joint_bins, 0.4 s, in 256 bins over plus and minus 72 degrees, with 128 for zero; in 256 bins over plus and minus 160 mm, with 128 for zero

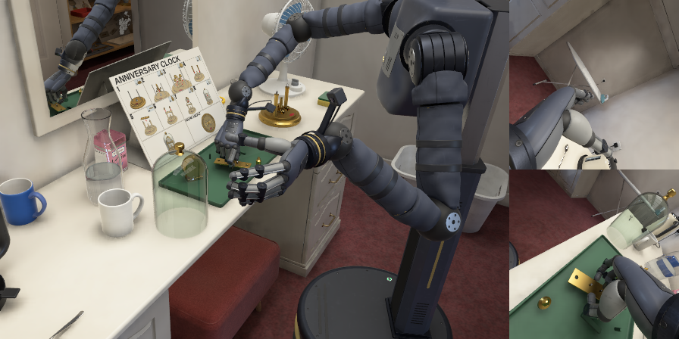R joints 72 28 -109 79 108 -29 -47, 517 -47 23, 0 0 -100, 16 99 0, 16, tips 17 25 107, 18 67 108, 6 45 63, -10 43 56, -22 42 51. L joints -10 24 33 130 -20 -52 138, 448 562 390, 97 20 12, 19 -98 10, 96, tips 15 12 123, 21 -106 124, 4 -106 125, -13 -107 122, -28 -104 102. Torso joints 739. Camera 373 1229 762, 5 -86 -51, -99 -9 5

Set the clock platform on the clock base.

140 144 119 149 114 136 155 2 128 128 128 128 127 128 128 128 128 128 128 128 128 128 128 128 128 128 128 128 128 128 255 128 128 128 128 128 128 128 128 128 128 128 128 128 128 128 128
